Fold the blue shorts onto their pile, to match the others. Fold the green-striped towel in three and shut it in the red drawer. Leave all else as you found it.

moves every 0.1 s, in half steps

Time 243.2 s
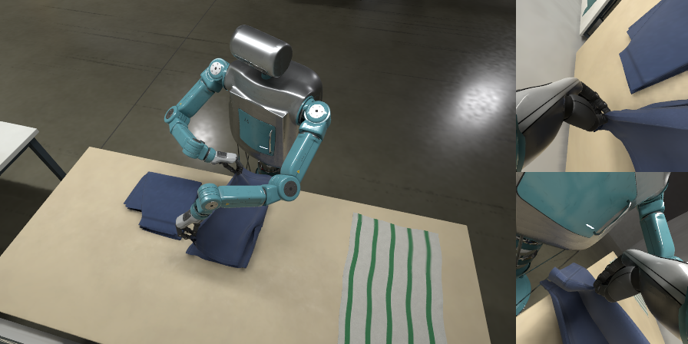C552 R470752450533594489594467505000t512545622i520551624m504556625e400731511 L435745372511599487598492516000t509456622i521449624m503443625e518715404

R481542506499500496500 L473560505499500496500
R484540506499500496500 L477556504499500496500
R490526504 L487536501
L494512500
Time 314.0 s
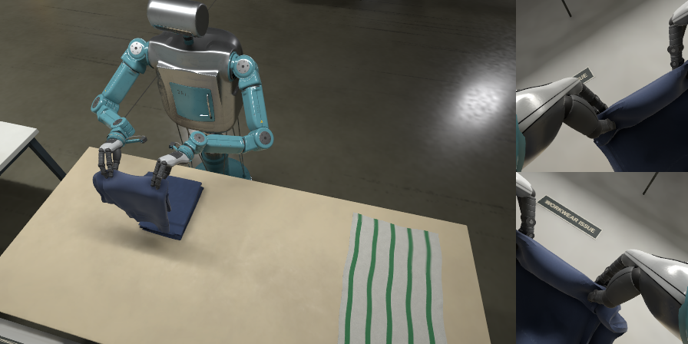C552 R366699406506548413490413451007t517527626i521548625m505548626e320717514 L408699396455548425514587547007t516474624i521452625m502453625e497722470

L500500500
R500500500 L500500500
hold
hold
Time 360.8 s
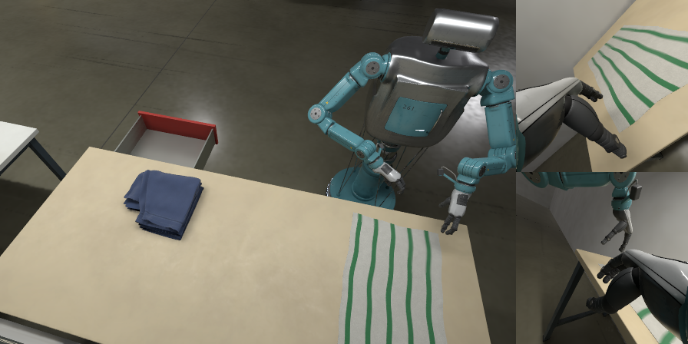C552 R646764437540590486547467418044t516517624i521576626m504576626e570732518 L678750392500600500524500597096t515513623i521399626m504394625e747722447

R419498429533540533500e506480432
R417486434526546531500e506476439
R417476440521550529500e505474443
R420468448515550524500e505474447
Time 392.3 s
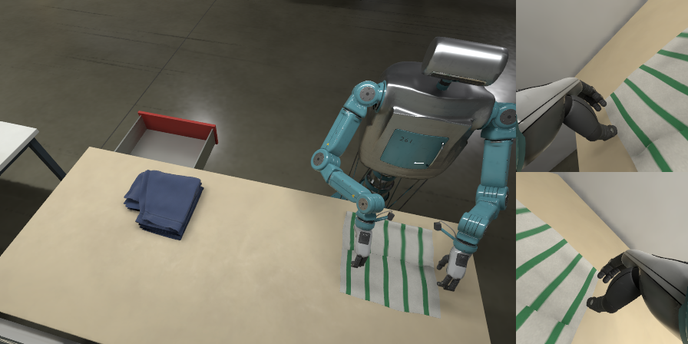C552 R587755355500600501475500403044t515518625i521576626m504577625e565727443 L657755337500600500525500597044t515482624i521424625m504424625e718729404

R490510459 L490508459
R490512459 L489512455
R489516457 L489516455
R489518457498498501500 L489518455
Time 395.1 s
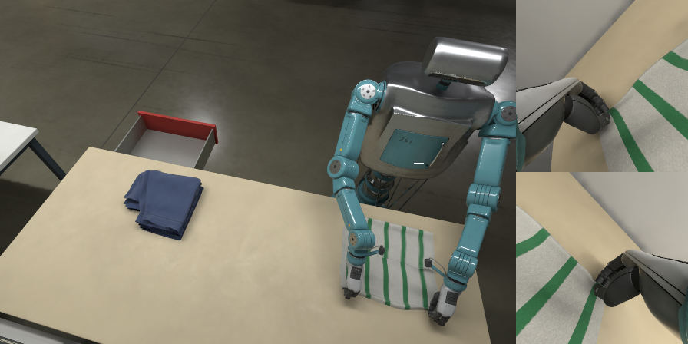C552 R581776333500600500476500403000t517544619i521557622m504559622e578720429 L651776314500600500525500597001t516456619i521443622m504438623e700719397

R501502504t501513495m500497500 L501502504t502486494i500511496m500505499
R499502504t501514494i499486495m500496500 L501502504t502486494i500512496m500504500
R499504504t502517493i499483494m500495499 L501502504t502485493i500514495m500504500
R501504504t502517492i498483493 L501502504t502484493i499515495m501504500
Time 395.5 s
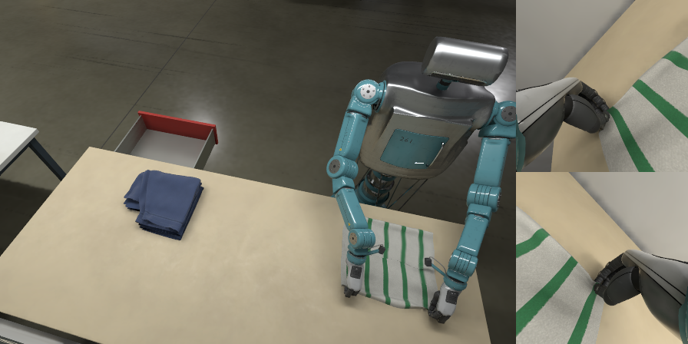C552 R581776334500600499476499403000t517545620i522557624m504556622e578721430 L652776315500600499525501597000t517454619i521442623m504444622e701720397

R502504506t502518492i498482493m500495499 L501502504i499516494m501504499
Rt502519491i498481492m500495498 L501504504t502483492i498517494m500505499
L501504504t502482491m500506498
Rt502520490i497481492m501494498 Li499518493
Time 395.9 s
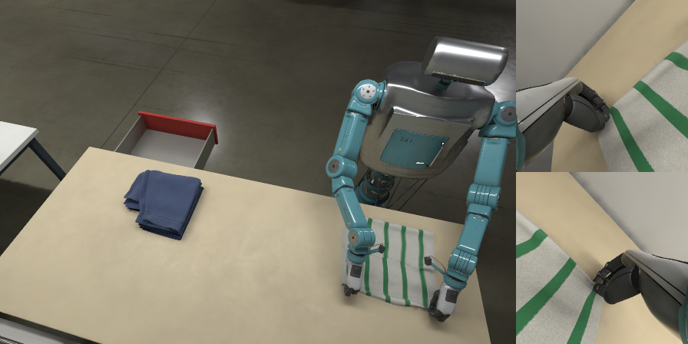C552 R581776334500600499476499403000t517546620i524556624m504554623e577721430 L652776316500600499525501597000t516454620i520442624m504445623e701720397

Lt503481490i500519492
Rt502520490 Lt502480490m501506497
R501504502t502520490i492486494m500493497
L502504499
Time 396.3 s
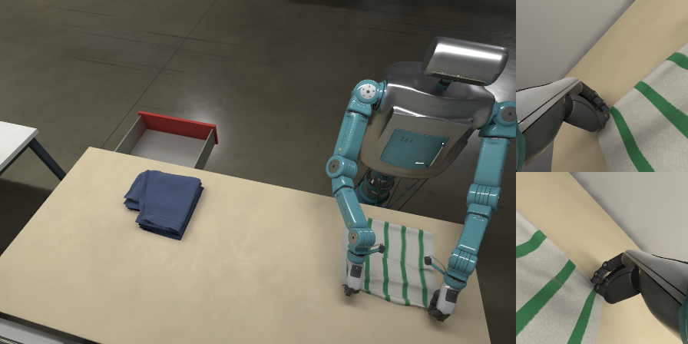C552 R582776335500600499476499403000t516546620i527552624m505554623e577721430 L652776316500600499525501597000t516454620i520442625m505446623e701720398

Rt503521490i492485493
Ri494483492m500492497
R498502501i497482491 L502500499
R498498501t505521489i498481491 L502496499
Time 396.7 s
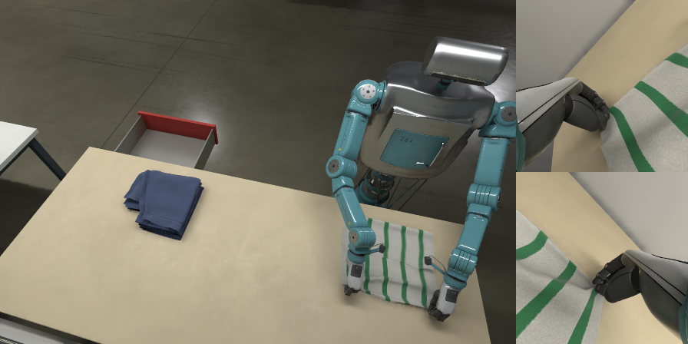C552 R582776335500600499476499403000t514547621i524554625m504555624e577721430 L652776316500600499525501597000t517453620i520442625m505446623e701720398

R498490501m501491496 L502490499
R499482503t504522489 L503482501
R499476504 L502476506
R500474506 L503474508
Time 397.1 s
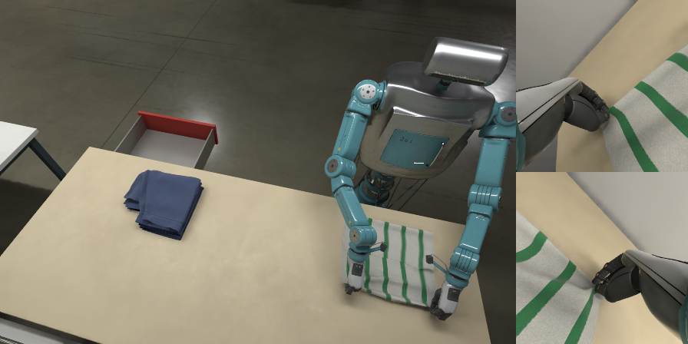C552 R582772335500600500476500403000t515547621i525553625m504555625e576721431 L652773317500600500525500597000t517453620i520442625m505446623e703721398

R500472506i495481491m501490495 L505472507i500520491m500506497
R501474508t504522488 L504472505
R500484506i496480490 L501482504t501480490i497519492
Li491515493m500506498
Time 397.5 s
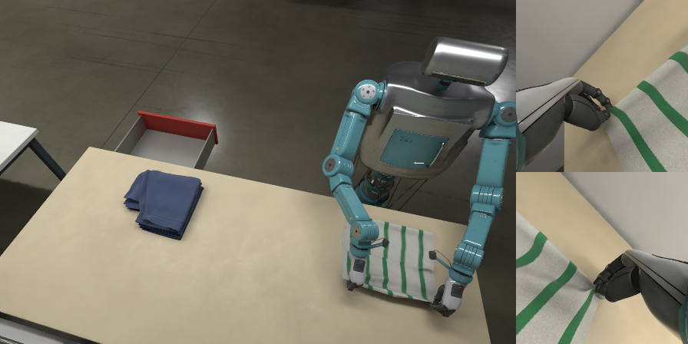C552 R582767337500600500476499403000t513547621i521554625m504555625e574722432 L652767318500600499525501597000t519452620i529445624m504447623e705722398

hold
Li494517492
R498500501 Li497519492
hold
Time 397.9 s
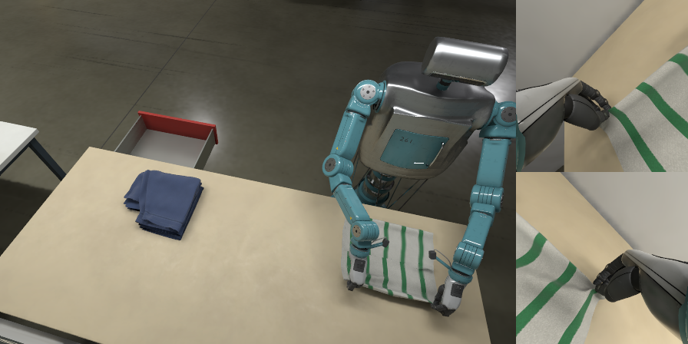C552 R582767337500600500476500403000t514547621i522554625m504555625e574722432 L652767318500600500525500597000t517451620i526444625m504447623e705722398

Lt502481490m501507497
Lt501480490
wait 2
Lm500508496
Lt501479489
hold
Li492519492
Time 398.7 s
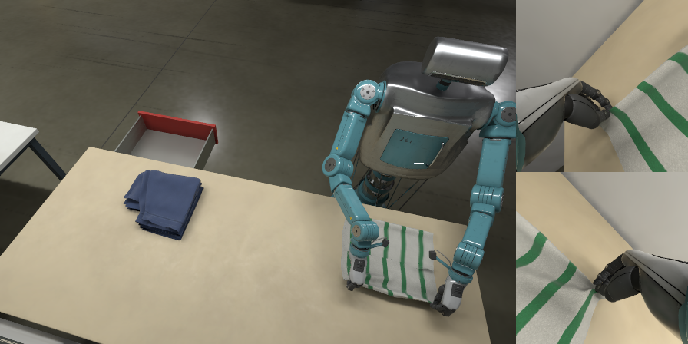C552 R582767337500600500476500403000t514547621i522554625m504555625e574722432 L652767318500600500525500597000t518451621i527444625m504447624e705721398

hold
Li494520491
R499498503 L503498501i498522490
R500490506 L503490503m501507497
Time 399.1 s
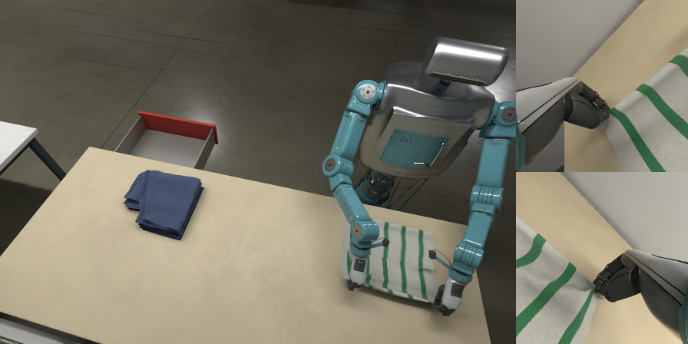C552 R582767337500600500476500403000t514547621i522554625m504555625e574722432 L652767318500600500525500597000t516451621i523443626m503448623e705722398

R502482512498500501500 L503484508
R503478514e482504510 L503478509498500501500
R503478514498500501500 L505476513m501508496
R503474514498500501500 L505476515498498501500e520506502
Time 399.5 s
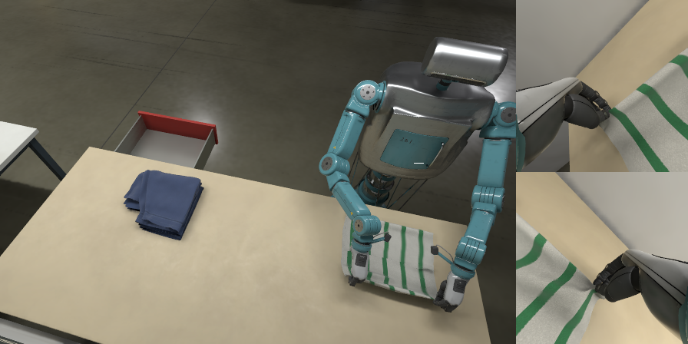C552 R583762340499600498476498403000t514547621i522554625m504555625e571723434 L653762320500600499525501597000t517451621i524444626m503448624e707723398

R503474516498500501500 L505474515498498501500
R503472520498500501500 L507472519496500501500
R503472522498500501500 L505472521
R504472524496500501500 L506472523497500499500
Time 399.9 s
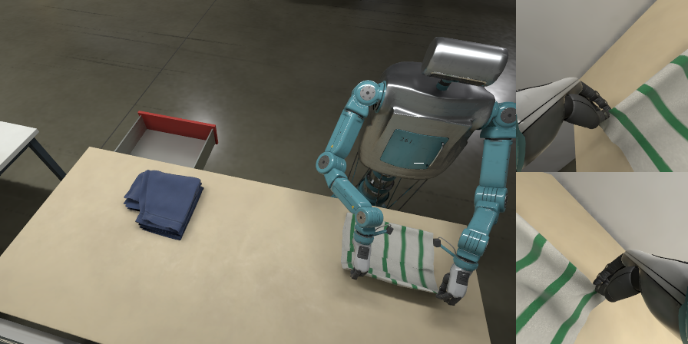C552 R584757344499600496476496403000t514547621i522554625m504555625e569724437 L654757324499600496524504597000t517451621i524444626m503448624e711724399

R505470526496500501500 L507472525496500499500
R506470530496500499500 L508470529496500501500
R509470531496500499500 L511472532496500501500
R507472533496500501500 L510472535496500501500
